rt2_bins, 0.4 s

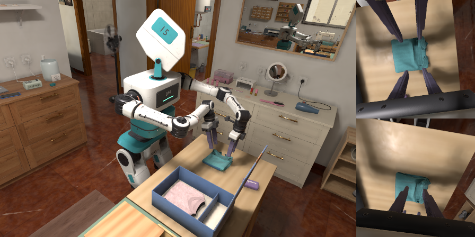R 410 136 102, 29 1 -96, 1 100 1, 46. L 526 135 102, -8 0 -100, 1 100 0, 45. Base. Camera 839 -940 924, -47 73 -50, 82 58 6

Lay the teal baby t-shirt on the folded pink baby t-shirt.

0 127 107 132 132 127 130 155 127 107 131 134 129 128 159 128 128 128
